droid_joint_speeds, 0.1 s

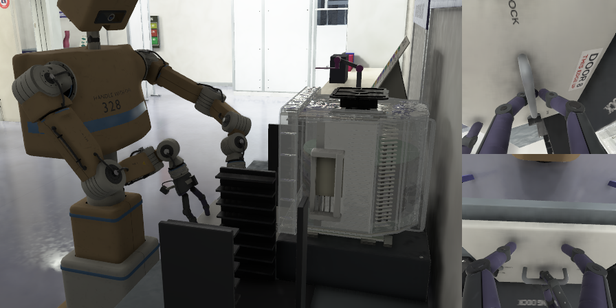R joints 31 0 -83 92 63 -96 -69, 362 -27 850, 42 0 -91, 0 100 0, 75, tips 0 -46 146, 0 46 147. L joints 65 3 -81 54 -50 -15 -57, 491 -10 854, 23 -43 -87, 97 0 26, 0, tips 0 7 146, 0 -9 147. Torso joints 571. Base. Camera 885 -1255 1455, -31 91 -29, 95 32 -2

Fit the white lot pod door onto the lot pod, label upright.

[0.17, 0.05, -0.17, 0.13, 0.04, -0.19, 0.14, 0.40, 0.000, 0.000, 0.000, 0.000, 0.000, 0.000, 0.05, 0.12, 0.08, 0.32, -0.15, -0.12, 0.17, 1.00, 0.000, -0.031, -0.019, 0.000, 0.049, -0.038, 0.000, 0.000, 0.000, 0.00]
